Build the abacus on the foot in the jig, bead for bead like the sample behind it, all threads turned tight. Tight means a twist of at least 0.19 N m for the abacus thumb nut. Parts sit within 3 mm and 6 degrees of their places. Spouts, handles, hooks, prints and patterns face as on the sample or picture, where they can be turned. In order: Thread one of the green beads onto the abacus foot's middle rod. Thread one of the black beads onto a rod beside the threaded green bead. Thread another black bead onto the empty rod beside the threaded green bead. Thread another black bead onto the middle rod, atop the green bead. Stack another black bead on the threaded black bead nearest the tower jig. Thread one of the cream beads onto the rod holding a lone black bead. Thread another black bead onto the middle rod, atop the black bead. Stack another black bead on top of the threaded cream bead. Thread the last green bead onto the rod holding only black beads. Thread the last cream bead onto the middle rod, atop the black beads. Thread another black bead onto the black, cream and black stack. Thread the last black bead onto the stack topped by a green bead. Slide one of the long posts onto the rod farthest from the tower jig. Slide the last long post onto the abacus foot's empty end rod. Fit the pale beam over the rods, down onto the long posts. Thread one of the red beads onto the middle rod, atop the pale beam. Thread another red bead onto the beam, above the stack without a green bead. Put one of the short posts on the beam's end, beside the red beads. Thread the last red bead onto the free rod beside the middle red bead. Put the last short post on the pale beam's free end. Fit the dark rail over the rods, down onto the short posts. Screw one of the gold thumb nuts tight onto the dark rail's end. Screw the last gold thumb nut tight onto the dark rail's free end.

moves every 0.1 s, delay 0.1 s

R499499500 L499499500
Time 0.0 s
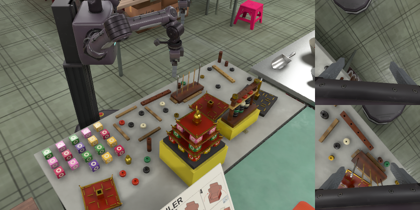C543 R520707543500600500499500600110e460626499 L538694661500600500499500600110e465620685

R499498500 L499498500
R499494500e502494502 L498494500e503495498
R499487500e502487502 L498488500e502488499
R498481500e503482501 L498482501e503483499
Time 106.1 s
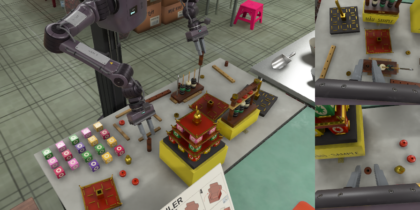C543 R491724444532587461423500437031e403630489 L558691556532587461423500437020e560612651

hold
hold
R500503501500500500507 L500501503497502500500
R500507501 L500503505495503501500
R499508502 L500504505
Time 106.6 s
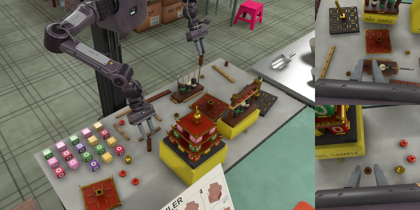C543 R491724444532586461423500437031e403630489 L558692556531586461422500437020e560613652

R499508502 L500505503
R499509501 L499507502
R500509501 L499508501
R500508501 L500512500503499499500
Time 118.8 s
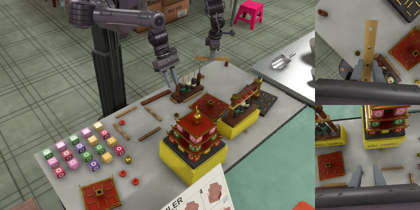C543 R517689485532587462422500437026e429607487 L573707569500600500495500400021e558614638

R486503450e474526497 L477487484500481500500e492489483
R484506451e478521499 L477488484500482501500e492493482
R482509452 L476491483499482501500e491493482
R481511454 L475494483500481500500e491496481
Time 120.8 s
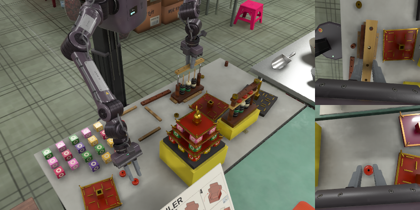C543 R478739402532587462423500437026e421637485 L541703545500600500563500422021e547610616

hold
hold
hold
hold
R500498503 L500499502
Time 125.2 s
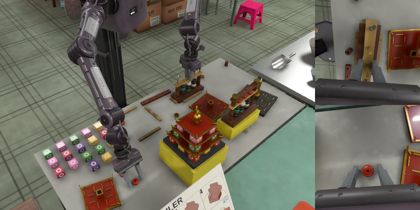C543 R478747403532587462422500437046e426642485 L541723545500600500563500422021e547621612

R499498502500500500500
R499498502500500500470
hold
hold
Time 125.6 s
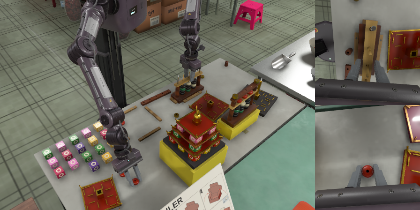C543 R478747402532587461422500437028e426642485 L541723545500600500563500422032e547621612

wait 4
R500487505 L501488503500500500506
R502476510 L504475505500502499500
R506467520 L512466513501506497500
R511464531 L523464522503510496500
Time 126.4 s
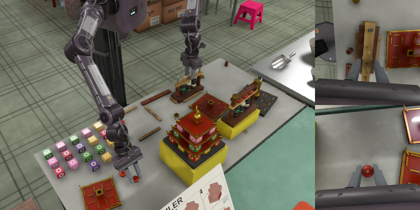C543 R479742404532586461422500437028e422638485 L542718545501600500562500422032e548617614

R514466538 L532470528504514495500
R516470542 L538480532504516493500
R518474543 L540491535504516493500e504483519
R518476544 L541498535503516493500e505487520
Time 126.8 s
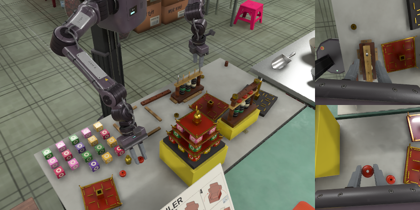C543 R485728419532586461422500437028e409632487 L555705556509599504545500411038e550607622

R518478545 L541505535503516492500e506493521
R518479546 L539510536503516491500e507497521
R519481546 L538514536502516491500e510505525
R519483547 L537517535501516492500e515517533
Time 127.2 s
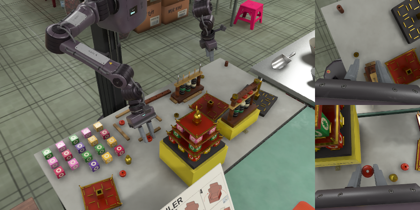C543 R493718438532586461422500437028e404631488 L574707571522597505522500403038e553603633

R520485547 L535521535500516492500e517527539
R520485547e518492494 L534522534500517492500e515530543
R521486547 L532524534500517492500e511533546
R520488547 L530525535499516491500e506534548
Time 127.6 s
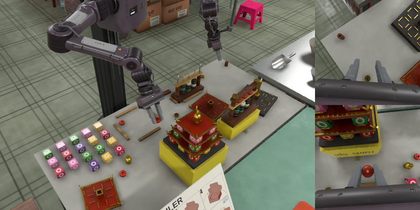C543 R502711458532586461422500437028e407629487 L590716586534594499497500400038e560612650

R520489548 L529526536498516491500e500530550
R520489548 L527525535498516492500e495528549
R521491548 L523523534498513494500e493522541
R521493548 L520520531498509495500e491519534
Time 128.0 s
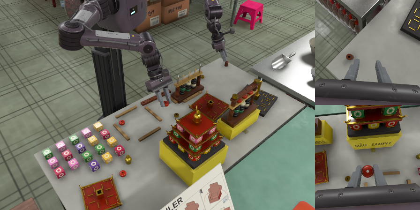C543 R511706479532586461422500437028e420625484 L603728601544589488473500404038e560625673

R521493548 L514515524499506497500e492516523
R521494548e557486508 L509509518e495508513
R521496548e560476515 L503504508e499503503
R521496547e560468523 L500500502e501500498
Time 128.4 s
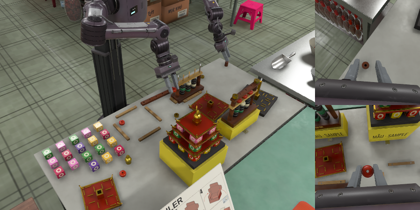C543 R521704500532586461423500437028e443620485 L610735612546587483465500406038e557631684

R521498547e559472530
R522499547e555476535
R522500548e551480540
R521502547e545485542
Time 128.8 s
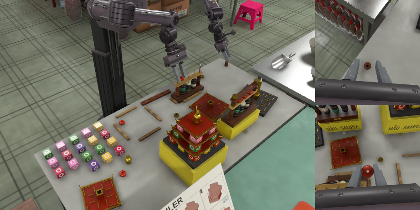C543 R531703521531586461422500437028e468608498 L610735613546587482465500406038e557631684

R520504543e538493539
R518505537e531495537
R513506528e522498529
R508505518e514503518
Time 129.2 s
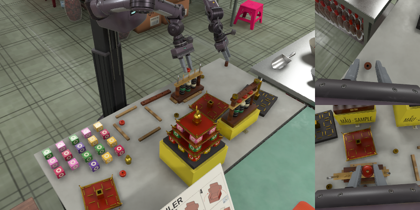C543 R540705539531587461422499437028e486603516 L610735613546587482465500406038e557631684

R503503508
hold
hold
R499499500
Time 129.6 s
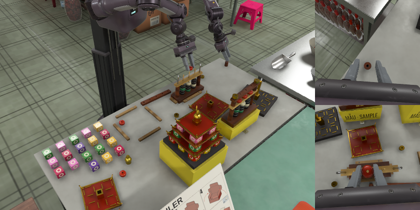C543 R543706544531587461422500437028e489604521 L610735613546587482465500406038e557631684

hold
hold
R498500499
R497500498 L498499499
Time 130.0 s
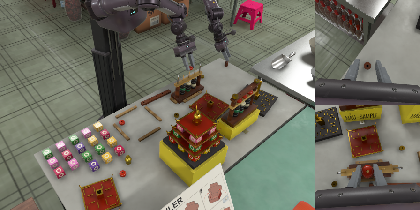C543 R543706544531587461422500437028e489604521 L610735613546587482465500406038e557631684

hold
hold
hold
R499503499
